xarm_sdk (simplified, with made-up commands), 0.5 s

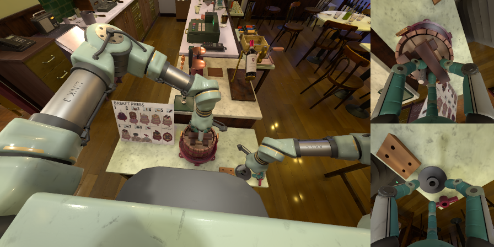R 328 -284 714, 0 0 -100, 31 -95 0, 59, tips 0 -37 146, 33 19 146, -32 19 146. L 423 -32 865, -1 0 -100, -100 1 1, 28, tips 0 26 146, 17 -10 146, -17 -10 146. Base. Head 5 54. Camera 99 5 1388, 58 6 -81, 9 -100 0
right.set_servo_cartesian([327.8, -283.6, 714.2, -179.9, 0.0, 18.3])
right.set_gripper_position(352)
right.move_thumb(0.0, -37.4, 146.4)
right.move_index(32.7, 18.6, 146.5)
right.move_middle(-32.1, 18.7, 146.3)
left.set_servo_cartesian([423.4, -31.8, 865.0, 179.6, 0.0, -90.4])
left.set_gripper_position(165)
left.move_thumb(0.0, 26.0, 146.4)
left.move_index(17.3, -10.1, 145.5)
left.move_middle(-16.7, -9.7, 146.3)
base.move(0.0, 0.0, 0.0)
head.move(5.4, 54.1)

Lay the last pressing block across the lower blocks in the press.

right.set_servo_cartesian([327.7, -283.7, 714.2, -180.0, 0.1, 18.3])
right.move_thumb(0.0, -37.5, 146.3)
right.move_index(32.0, 19.0, 146.9)
right.move_middle(-32.3, 18.7, 146.2)
left.set_servo_cartesian([426.1, -31.2, 853.4, 179.5, 1.3, -90.9])
left.set_gripper_position(76)
left.move_thumb(0.0, 17.4, 143.2)
left.move_index(10.7, -3.9, 141.7)
left.move_middle(-10.0, -4.7, 143.1)
base.move(0.1, -0.2, 0.0)
